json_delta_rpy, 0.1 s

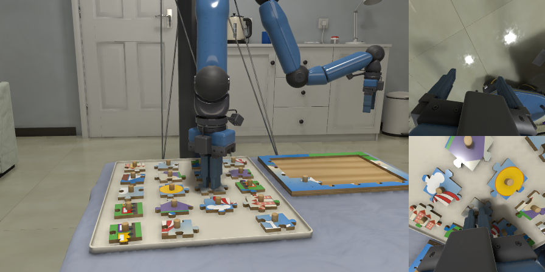R 297 -575 25, 0 1 -100, -100 1 0, 11. L 473 428 72, 0 0 -100, 0 -100 0, 94. Base. Camera 698 -1242 322, -52 82 -24, 85 53 0

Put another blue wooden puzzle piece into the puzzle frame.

{"right": {"position": {"x": 0.2, "y": 0.7, "z": 7.8}, "rotation": {"roll": 0.0, "pitch": 0.0, "yaw": 4.8}, "grip": 0.00}}
